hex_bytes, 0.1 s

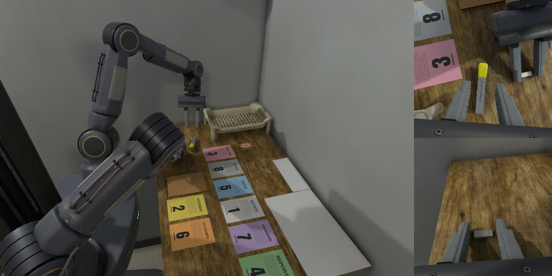R -171 636 858, -18 53 83, 98 0 21, 34. L -76 544 888, -4 90 -42, -99 0 11, 32. Base. Camera 1572, -1 57 82, 100 3 0

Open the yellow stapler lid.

80B7FD7D4800800800A61800800800800800800B64800800800
